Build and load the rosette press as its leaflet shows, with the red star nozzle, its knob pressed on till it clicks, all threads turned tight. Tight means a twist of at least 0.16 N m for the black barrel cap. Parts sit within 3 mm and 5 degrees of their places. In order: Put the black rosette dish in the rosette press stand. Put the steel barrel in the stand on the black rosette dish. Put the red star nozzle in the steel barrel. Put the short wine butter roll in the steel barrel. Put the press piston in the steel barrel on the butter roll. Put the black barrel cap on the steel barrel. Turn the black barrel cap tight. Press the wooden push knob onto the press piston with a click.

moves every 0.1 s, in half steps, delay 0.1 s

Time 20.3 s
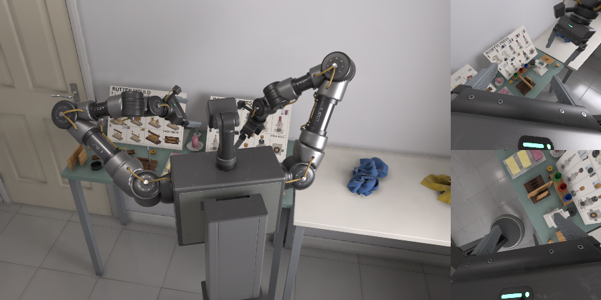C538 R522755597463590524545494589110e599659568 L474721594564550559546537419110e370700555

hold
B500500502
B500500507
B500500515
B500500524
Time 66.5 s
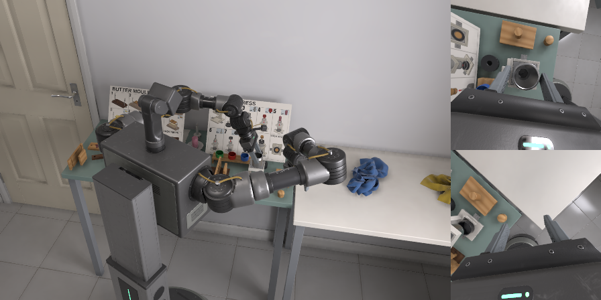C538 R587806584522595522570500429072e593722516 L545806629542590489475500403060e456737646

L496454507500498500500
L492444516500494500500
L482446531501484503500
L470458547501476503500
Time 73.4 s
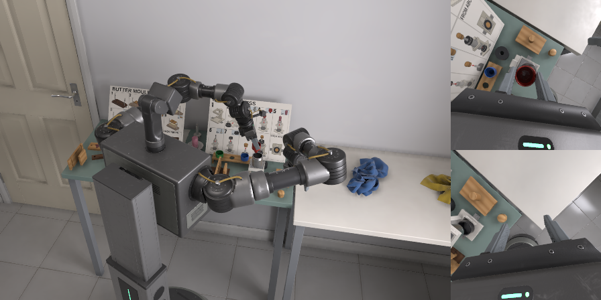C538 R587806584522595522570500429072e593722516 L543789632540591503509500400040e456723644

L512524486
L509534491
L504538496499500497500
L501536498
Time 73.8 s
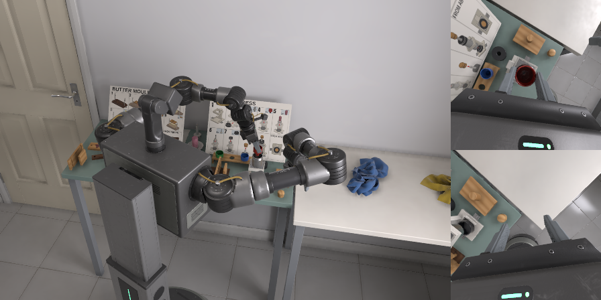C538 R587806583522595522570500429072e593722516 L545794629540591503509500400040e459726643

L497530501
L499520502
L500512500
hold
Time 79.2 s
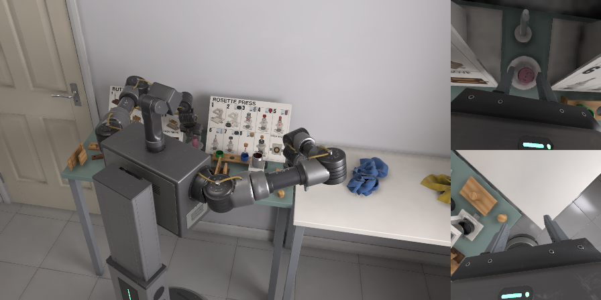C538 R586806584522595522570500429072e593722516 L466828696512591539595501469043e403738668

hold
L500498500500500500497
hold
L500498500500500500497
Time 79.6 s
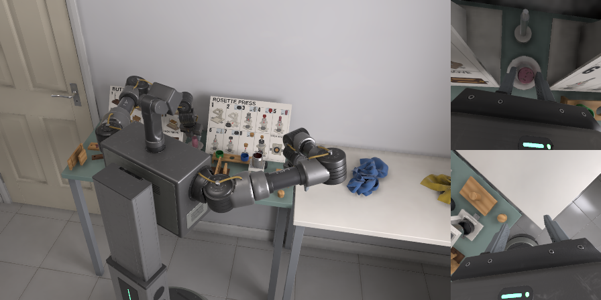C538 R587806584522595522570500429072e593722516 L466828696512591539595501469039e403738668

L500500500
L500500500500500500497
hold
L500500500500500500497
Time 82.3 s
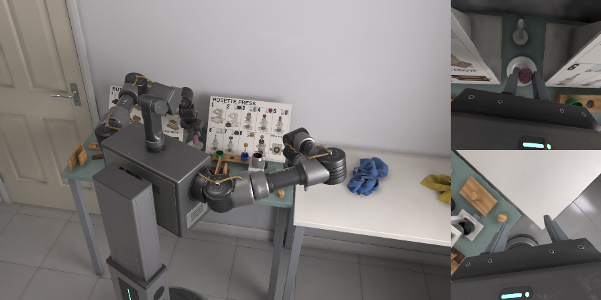C538 R586806584522595522570499429072e593722516 L468819695513591539594500467027e403733668

L579434432500526500500
L582438429499526502500
L584446426500528500500
L587450425500530500500
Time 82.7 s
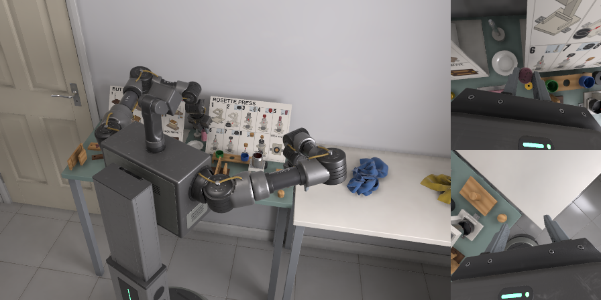C538 R587806584522595522570500429072e593722516 L484805682520591536587501451028e415723665

L587456425500530500500
L590458422500532500500e571468470
L589462421500530500500e570470468
L589462419500530500500e569474465
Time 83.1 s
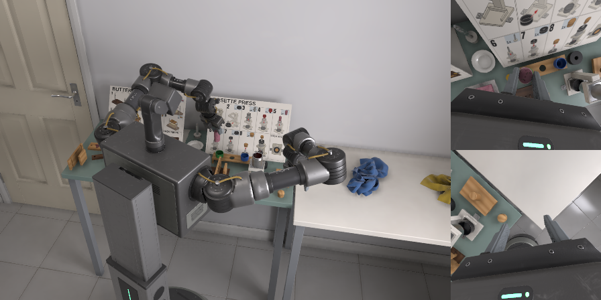C538 R586806584522595522570499429072e593722516 L501797667526591531575501434028e428717660

L589462419498530499500e569474461
L589462421499532497500e568476458
L587464420501532498500
L589464421501530498500
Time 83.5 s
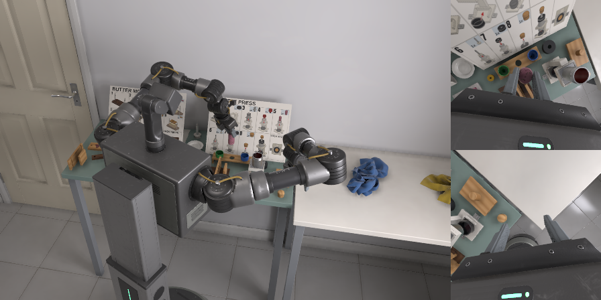C538 R587806584522595522570500429072e593722516 L518790652532591525560500420028e442713653

L592468419500530500500
L589476419500530500500
L582484425500528500500
L570492436501524498500
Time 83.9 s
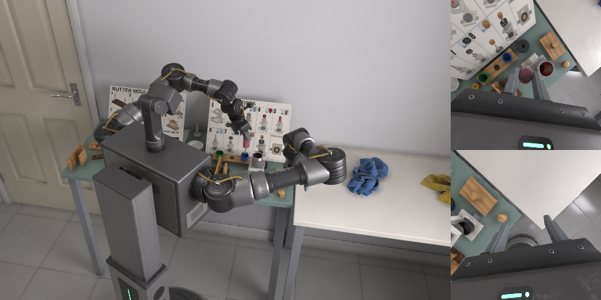C538 R587806583522595522570500429072e593722516 L536784637537591518543501410028e455711642

L546506458499514497500
L522516478
L505516494498502499500
L501508498500502500500
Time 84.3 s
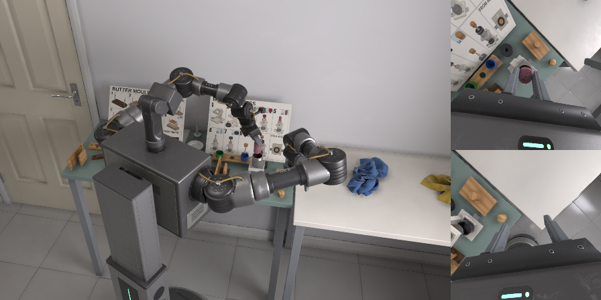C538 R587806583522595522570500429072e593722516 L544786630539591515535500406028e460713638

hold
hold
hold
hold
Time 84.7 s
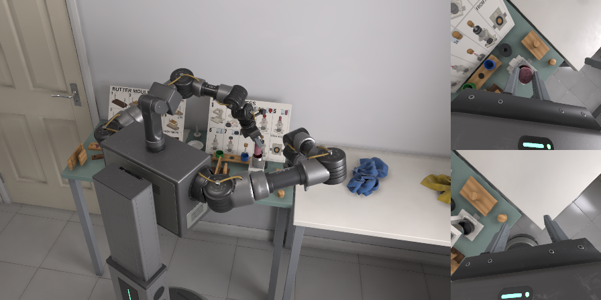C538 R587806584522595522570500429072e593722516 L545786630539591515534500406028e460713638

hold
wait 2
L501510498
L504524497
L504538497
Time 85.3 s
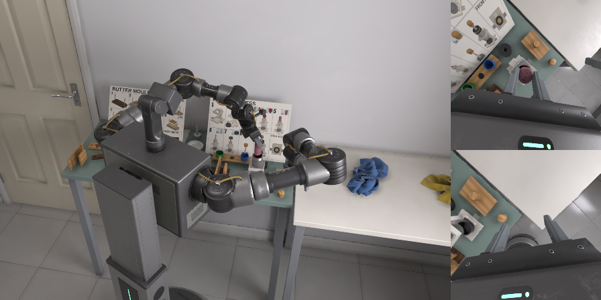C538 R586806583522595522570500429072e593722516 L545788629539591514534500406028e461714638

L500544500
L497546501
L499542502
L500534500
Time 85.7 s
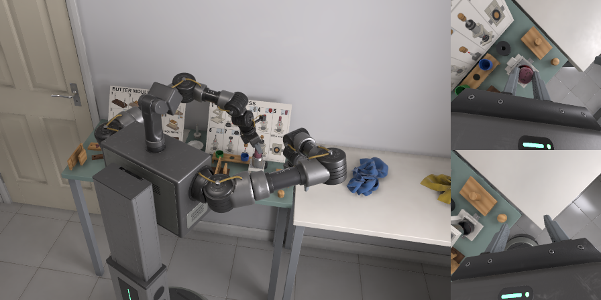C538 R587806584522595522570500429072e593722516 L545796630539591515534500406028e462718638

L498524499
L498514499
hold
hold
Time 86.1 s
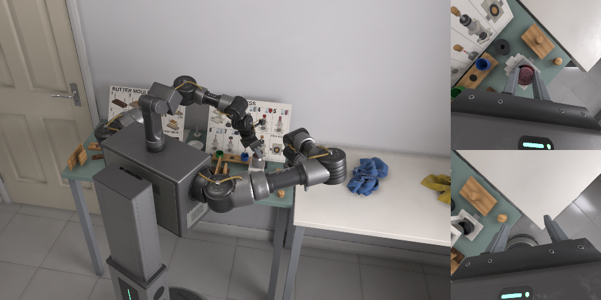C538 R587806584522595522570500429072e593722516 L545800629539591515534500406028e462722639

hold
L500498500502500501517
hold
hold
hold
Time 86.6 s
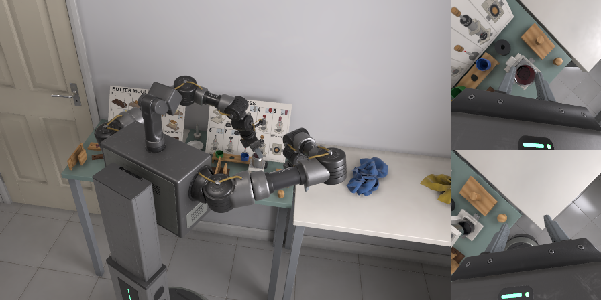C538 R587806583522595522570500429072e593722516 L545800629538591515534501406045e463722638

hold
hold
L500486500498500499505
L497472501
L483464512500496500500
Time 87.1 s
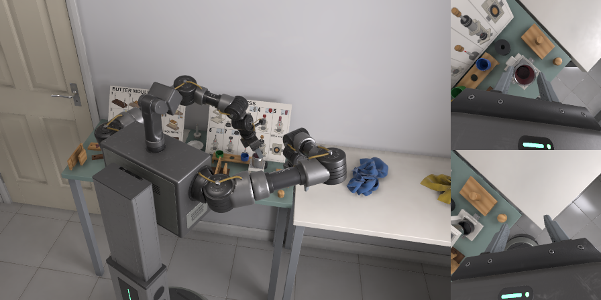C538 R587806584522595522570500429072e593722516 L545799629539591515534501406050e462722638

L464466527502490501500
L441472547502482501500
L420482561501476498500
L406490572501474498500e425482556
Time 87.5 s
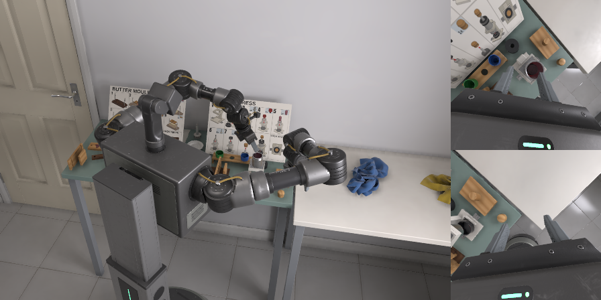C538 R587806583522595522570500429072e593722516 L535792637537591519544501410050e454717645

L400494575501472498500
L401502573503468499500
L400510571503466499500
L403520568503464499500e435484532
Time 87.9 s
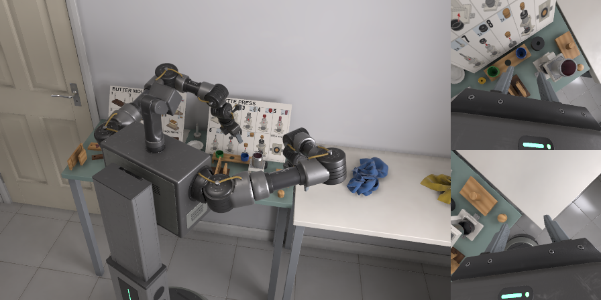C538 R586806584522595522570500429072e593722516 L518792649534590527559502419050e442715653

L401528569503462499500e437486529
L399532568503460499500e442498527
L400536566501460498500e443504525
L402536567501460498500e445496520
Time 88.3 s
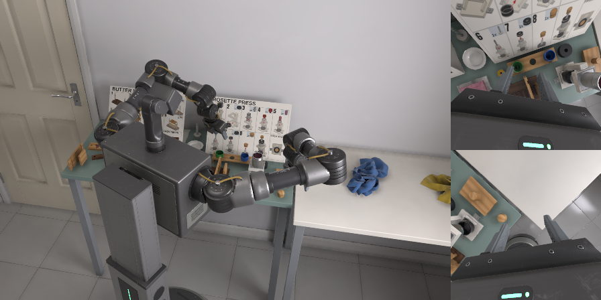C538 R587806583522595522570500429072e593722516 L497798663526589537579502439050e427714660

L405536569503460499500e448502519
L413532571503460499500e453512519
L425528574503460499500
L441522578503460499500
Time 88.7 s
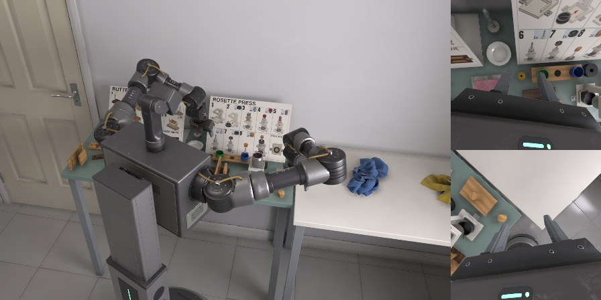C538 R586806583522595522570500429072e593722516 L481804675518588543591501459050e419715663

L454518578503460499500
L462514575503460499500
L467514575503460499500
L472518573503464499500
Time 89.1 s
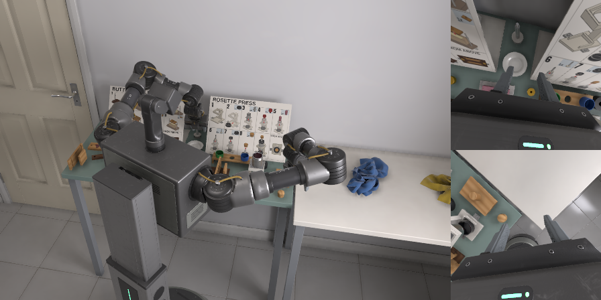C538 R587806584522595522570500429072e593722516 L471808691505588548599501488050e415719665

L479524568503472499500
L488524555503484499500
L494524539
L498514521501498498500
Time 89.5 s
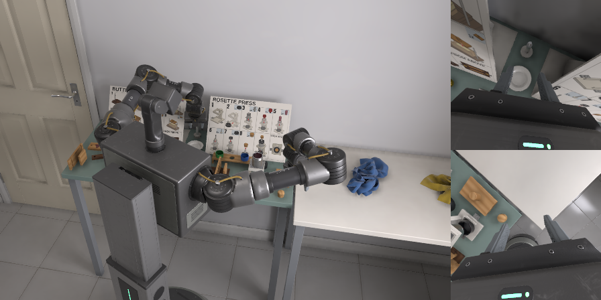C538 R586806584522595522570500429072e593722516 L468812702499587549600500502050e416724665

hold
hold
hold
hold
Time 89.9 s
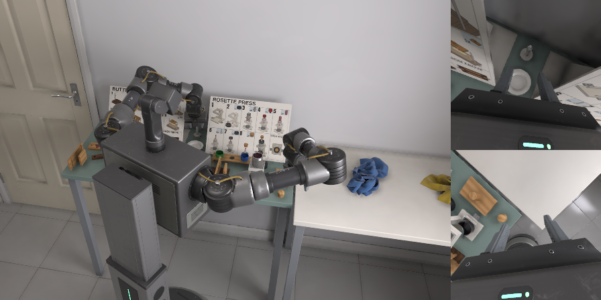C538 R586806584522595522570500429072e593722516 L468813703499587549600500502050e415725665

L499510511500500500484
L500520522502500501500
L500532536
L502536546
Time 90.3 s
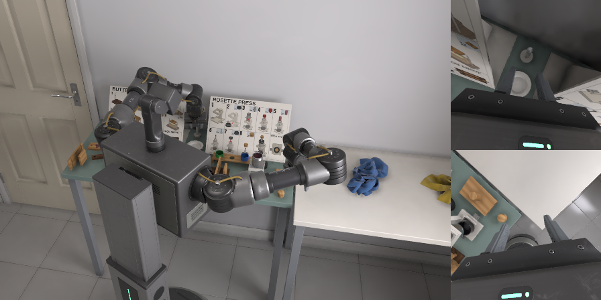C538 R586806583522595522570500429072e593722516 L468816706499587550600500502035e416726666

L501538547
L501534543
L500532536
L499530533e514520498
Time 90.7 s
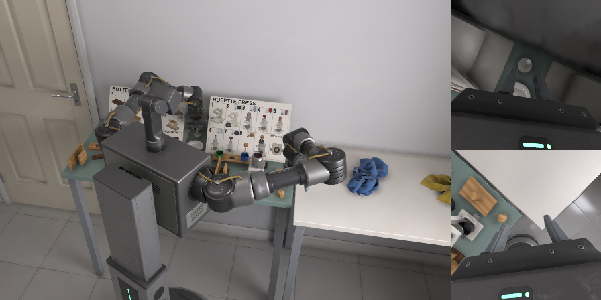C538 R586806584522595522570500429072e593722516 L468823716499587550600500502034e418733666

L499528529
L501522525
L501514516
hold
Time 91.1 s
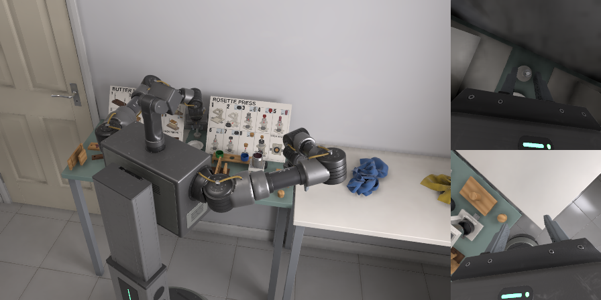C538 R587806584522595522570500429072e593722516 L468828720499587550600500502034e421736665

hold
hold
hold
L500498500500498500466
hold
